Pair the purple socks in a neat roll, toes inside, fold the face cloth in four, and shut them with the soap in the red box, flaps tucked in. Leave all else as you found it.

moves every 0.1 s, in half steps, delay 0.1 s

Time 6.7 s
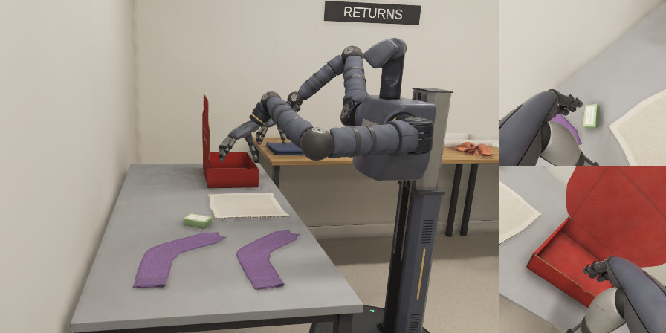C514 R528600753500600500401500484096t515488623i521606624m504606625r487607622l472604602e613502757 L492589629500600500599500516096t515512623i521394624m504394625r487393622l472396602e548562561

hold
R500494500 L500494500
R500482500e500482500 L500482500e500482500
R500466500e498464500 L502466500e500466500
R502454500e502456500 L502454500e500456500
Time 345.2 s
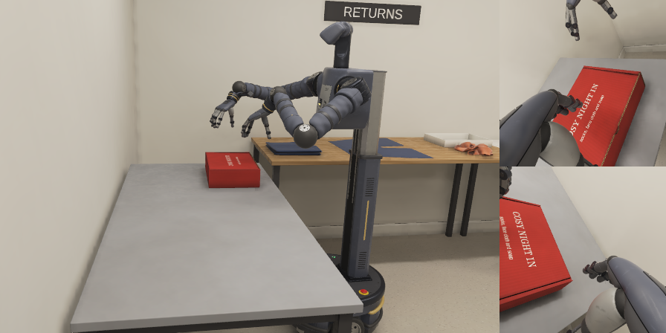C514 R470592815495600493434492426096t515488623i521605624m504606626r487606622l472604602e542559894 L511593756502600499589498455096t515512623i521395625m504394625r488393621l472397603e556577675

hold
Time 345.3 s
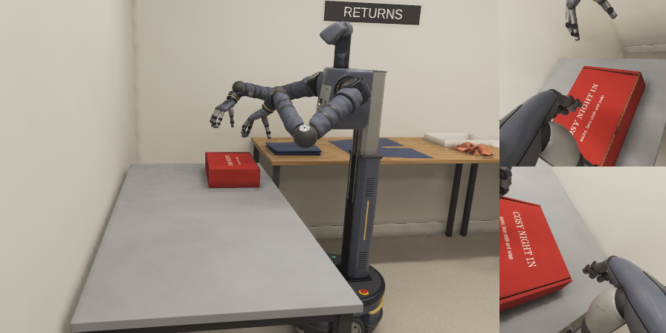C514 R470592815495600493434492426096t515488623i521605624m504606626r487606622l472604602e542559894 L511593756502600499589498455096t515512623i521395625m504394625r488393621l472397603e556577675

hold
hold
hold
hold
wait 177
done
